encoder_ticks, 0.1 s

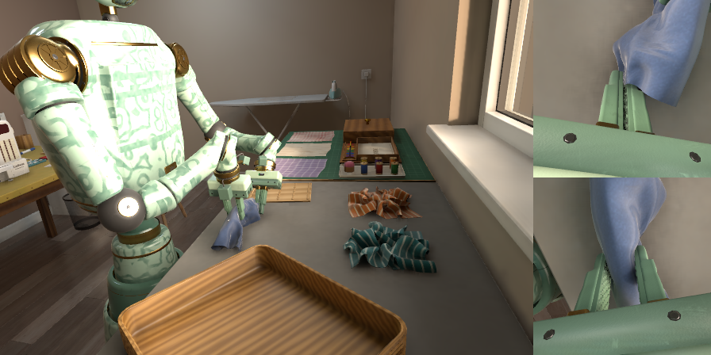R joints 28 8 -61 105 70 -121 21, 311 34 43, 0 18 -98, 100 -3 0, 24. L joints 12 33 -32 105 88 -87 -36, 352 122 19, -2 -59 -81, -100 3 1, 2. Torso joints 370. Base. Camera 670 -792 454, -28 90 -33, 96 27 -8
2368,2136,1349,3238,2849,666,2287,24,2188,2421,1680,3239,3046,1063,1643,2,370,0,0,2048

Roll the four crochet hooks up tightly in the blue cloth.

2369,2132,1344,3224,2839,671,2283,22,2202,2421,1670,3242,3037,1050,1666,0,370,0,0,2048
